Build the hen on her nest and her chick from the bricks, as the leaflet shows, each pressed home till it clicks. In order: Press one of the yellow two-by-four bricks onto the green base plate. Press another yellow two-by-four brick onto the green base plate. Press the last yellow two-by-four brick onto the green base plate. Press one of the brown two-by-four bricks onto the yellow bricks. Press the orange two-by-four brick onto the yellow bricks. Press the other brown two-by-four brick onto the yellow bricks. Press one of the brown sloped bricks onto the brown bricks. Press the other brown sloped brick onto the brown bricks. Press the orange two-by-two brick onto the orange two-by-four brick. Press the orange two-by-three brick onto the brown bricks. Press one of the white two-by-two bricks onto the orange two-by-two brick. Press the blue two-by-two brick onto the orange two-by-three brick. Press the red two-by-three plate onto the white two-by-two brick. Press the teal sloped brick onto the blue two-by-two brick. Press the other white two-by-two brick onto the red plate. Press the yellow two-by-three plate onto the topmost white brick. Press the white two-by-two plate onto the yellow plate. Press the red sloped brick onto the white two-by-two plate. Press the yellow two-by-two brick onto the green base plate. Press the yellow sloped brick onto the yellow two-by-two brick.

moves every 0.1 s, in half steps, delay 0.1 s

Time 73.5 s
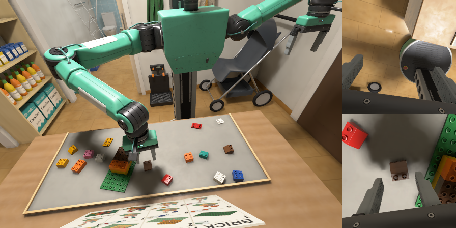C540 R465629335500600500403500477050e394552391 L626564413500600500402500483110e672510495

R498534501
R498536501
R498530501
R498516501499500498468
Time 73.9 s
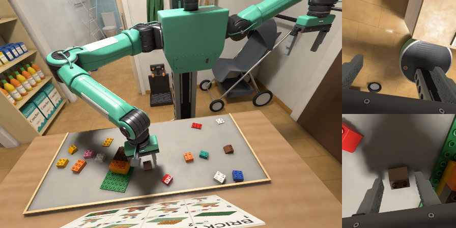C540 R465637335500600501403500476050e395555390 L626564413500600500402500483110e672510495

R499506503
hold
hold
R498494501
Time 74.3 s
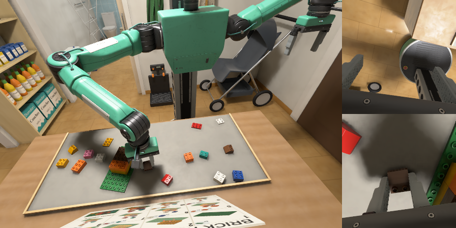C540 R465638335500600500403500476030e395556390 L626564413500600500402500483110e672510495

R498476501
R497456502500496500500
R487442506500478500500
R474436507498458501500
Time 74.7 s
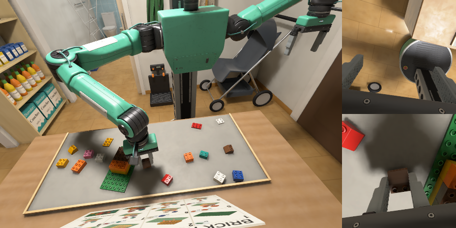C540 R465634335500600500403500475030e394554391 L626564413500600500402500483110e672510495

R461442510498442501500
R455454512501432502500e474482526
R453466511501428502500e473482529
R454474510500428500500
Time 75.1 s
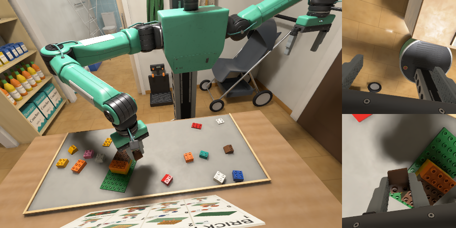C540 R456621337500600500424500435030e389550397 L626564413500600500402500483110e672510495

R455484512500430500500
R459488510498436501500
R465498508498446501500
R472508508500456500500
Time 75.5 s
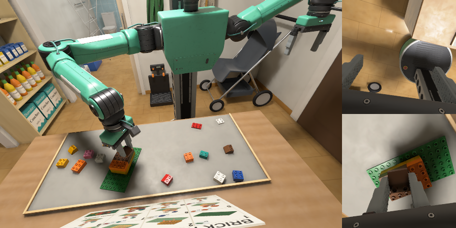C540 R447619339500600500464500407030e383549403 L626564413500600500402500483110e672510495

R482520505501470502500
R488526503500482500500
R495518503500492500500
hold
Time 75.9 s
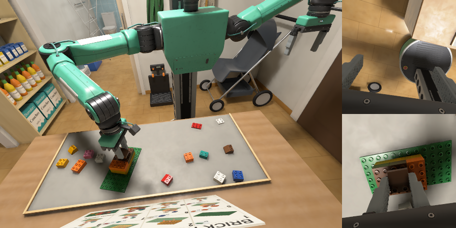C540 R444623340500600500483500401030e381551405 L626564413500600500402500483110e672510495

R501498502
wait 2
R503506501
R504516500
R503516498
